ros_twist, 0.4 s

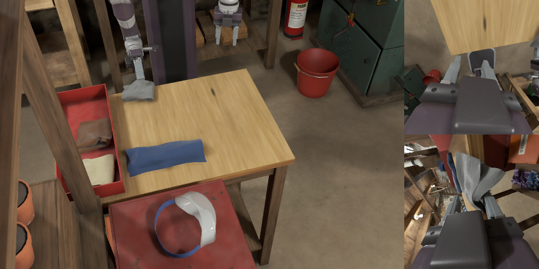R 390 -209 819, 95 0 -32, -32 -1 -95, 56. L 440 118 979, 5 -6 -100, -33 -94 4, 50. Base. Camera 1674 -250 1874, -66 14 -74, 24 97 -3

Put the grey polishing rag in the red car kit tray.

right_twist: {linear: {x: 0.007, y: 0.000, z: 0.026}, angular: {x: 0.01, y: 0.12, z: 0.00}}
right_gripper: {position: 0.042}
left_twist: {linear: {x: 0.000, y: 0.000, z: 0.000}, angular: {x: 0.00, y: 0.00, z: 0.00}}
left_gripper: {position: 0.050}
cmd_vel: {linear: {x: 0.000, y: 0.000}, angular: {z: 0.000}}
